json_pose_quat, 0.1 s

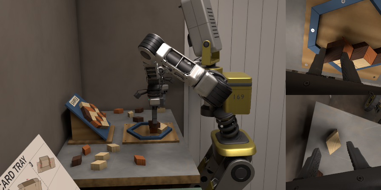R 275 -496 65, -1 -1 -100, -61 80 0, 54. L 296 -59 90, -1 -1 -100, 11 -99 1, 32. Base. Camera 240 1313 538, 8 -97 -23, -100 -8 -2
{"right": {"position": [0.275, -0.496, 0.065], "rotation": [0.003, 0.320, -0.947, 0.002], "gripper": 0.054}, "left": {"position": [0.296, -0.059, 0.090], "rotation": [0.005, 0.999, 0.054, -0.003], "gripper": 0.032}, "base": [0.000, 0.000, 0.000]}

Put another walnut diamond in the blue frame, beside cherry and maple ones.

{"right": {"position": [0.275, -0.496, 0.063]}, "left": {"position": [0.296, -0.059, 0.087], "rotation": [0.005, 0.999, 0.053, -0.004], "gripper": 0.029}}
